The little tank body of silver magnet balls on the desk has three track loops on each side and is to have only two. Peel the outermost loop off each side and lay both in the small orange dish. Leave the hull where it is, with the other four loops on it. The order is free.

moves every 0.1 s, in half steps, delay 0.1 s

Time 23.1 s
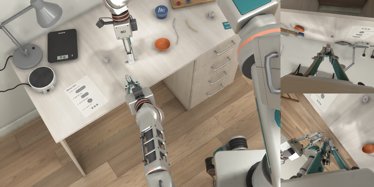C560 R477792458512593465492536593015e549718498 L473805438467543584408504462015e511757302

R568518614521500505500 L500498500528466434500
R568522611521500505500 L500498500537456415500
R568528611521500505500 L500498500540452403500
R567536608520500507500 L501502498542448397500e523550499
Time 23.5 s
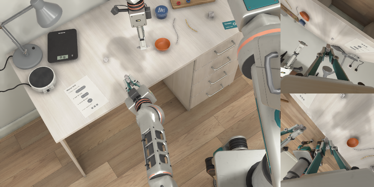C560 R489795478508597476491524597015e565723505 L473805438467542584428547449015e513765301

R566546607520498507500 L498500499543446396500e510522500
R561560601520498507500 L500500500542446397500e503504500
R556574593521500505500 L500498500543446396500e503506500
R548590577521500505500 L500498500543448396500e503506500
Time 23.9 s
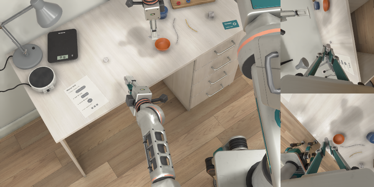C560 R501803496504599487490513599015e580732509 L473806437467542584489587452015e516771301

R540600564520500507500 L500498500545448394500e500502500
R527604544515500506500 L500500500543448393500e498498499
R517598527511500505500 L500500500543446393500e498498499
R508580513 L500500500542446394500e498496499
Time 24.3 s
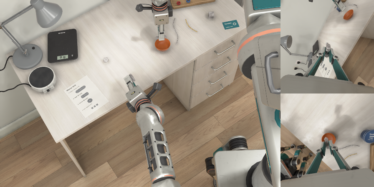C560 R507821506501600498490502599015e589739510 L473806437468542585557580481015e516772301

R502558504 L500498500542446397500e498496499
R499532502 L500498500540450403500e500500500
L500498500536456413500e503502500
R500502500 L500500500529464429500e500500500
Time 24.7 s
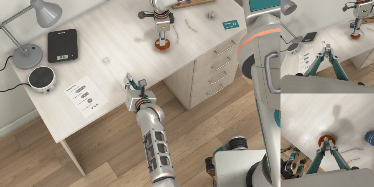C560 R508830507500600500490500599015e588738510 L473805438467542584592533520015e516771301

L500500500521474446500
L502500501513484468500
hold
hold
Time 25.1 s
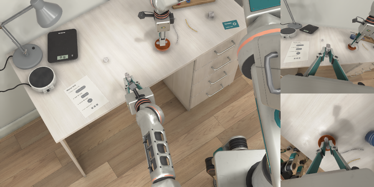C560 R508831507500600500490500599015e588739510 L473805438467542584593501536015e516772301

L501500498
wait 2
R501504498
R501508498
R501510498
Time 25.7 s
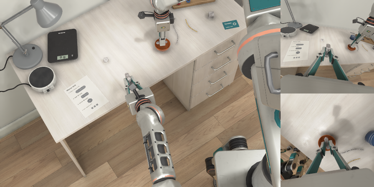C560 R508830507500600500490500600015e588738510 L473805437467542584593500536015e517773301

R501512498
R503512500
R503512500
R503512500
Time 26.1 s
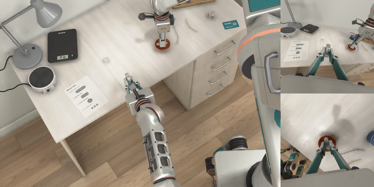C560 R508833507500600500490500600015e587738510 L473805437467542584593500536015e517773301

R501512498
R501510498
R503510500
R501508498
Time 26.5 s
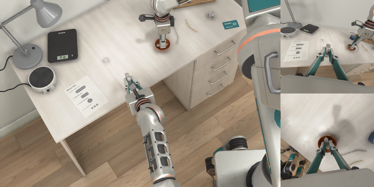C560 R508835507500600500490500600015e587738510 L473805437467542584593500536015e517773301

R500510500
R500508500
R500510500
R500508500
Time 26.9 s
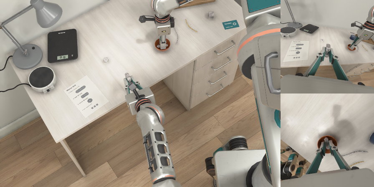C560 R509836507500600500490500599015e586738510 L473805437467542584593500536015e517773301

R500510500
R500508500
R500500500
hold
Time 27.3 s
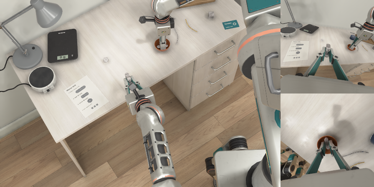C560 R508837507500600500490500600015e585738510 L473805437467542585593500536015e517773301

hold
hold
hold
hold
